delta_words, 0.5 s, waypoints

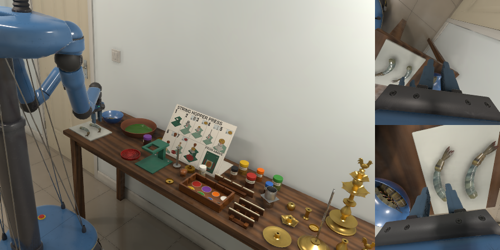R -515 902 1871, 1 100 1, -61 1 -79, 35. L -683 774 1963, 15 95 29, 13 -31 94, 20. Base. Camera 965, 4 43 90, 100 -9 0

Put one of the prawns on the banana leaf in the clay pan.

R left 3 down 7 tipnear 1 tipleft 1 L right 0 B500500500
